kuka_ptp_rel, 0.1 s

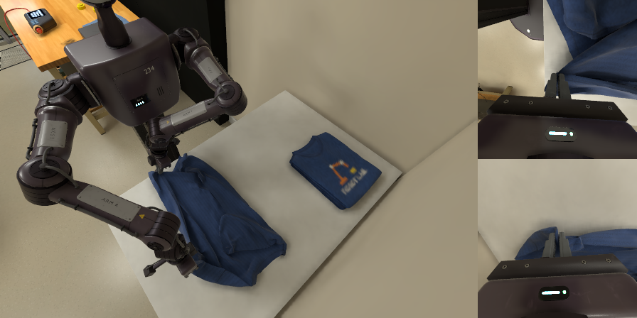R joints 96 27 -119 65 -63 12 43, 626 -221 102, 11 0 -99, -99 3 -11, 8. L joints 85 -3 -115 116 -53 -19 114, 200 -107 50, -6 -26 -96, 100 1 -7, 4. Torso joints 759. Base. Camera 819 -166 942, -41 35 -84, 65 76 0

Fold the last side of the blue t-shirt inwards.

R: PTP_REL {A1 0.21, A2 0.13, A3 -1.36, A4 -0.42, A5 0.62, A6 1.12, A7 -1.76}
R: GRIP(7.1)
L: PTP_REL {A1 0.05, A2 -0.31, A3 0.26, A4 -0.13, A5 -0.24, A6 0.14, A7 0.28}
L: GRIP(1.0)
SET_torso({t1 -2.1})
